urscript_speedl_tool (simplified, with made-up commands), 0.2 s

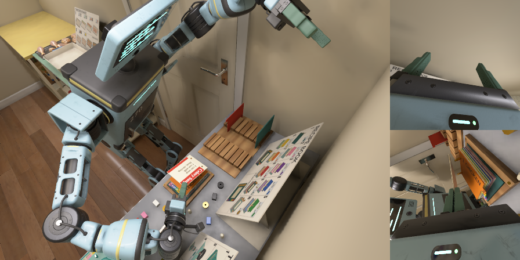R -126 711 312, 14 22 96, -16 97 -20, 1. L 231 225 416, 45 34 -83, -63 -54 -56, 110. Base. Camera 811, -9 77 63, 99 12 0

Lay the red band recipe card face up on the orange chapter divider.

right: speedl(in_tool([0.003, 0.023, 0.005, 0.02, -0.01, 0.05]), a=5)
right: rq_move(255)
left: speedl(in_tool([0.000, 0.000, 0.000, 0.00, 0.00, 0.00]), a=5)
left: rq_move(0)
set_base([0.000, 0.000, 0.00])
